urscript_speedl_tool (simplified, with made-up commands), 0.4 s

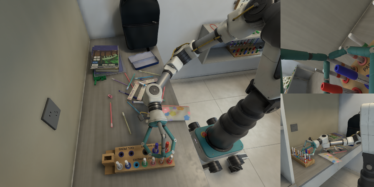R 71 574 119, 10 18 -98, -6 98 18, 6, tips 0 -6 166, 10 5 168, -10 4 167. Base. Camera 697, -2 79 61, 100 3 0

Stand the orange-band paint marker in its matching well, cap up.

speedl(in_tool([-0.001, 0.021, 0.005, 0.00, 0.00, 0.00]), a=5)
rq_move(255)
set_thumb([0.000, 0.000, 0.000])
set_index([0.003, 0.001, 0.001])
set_middle([-0.003, 0.002, 0.002])
set_base([0.000, 0.000, 0.000])
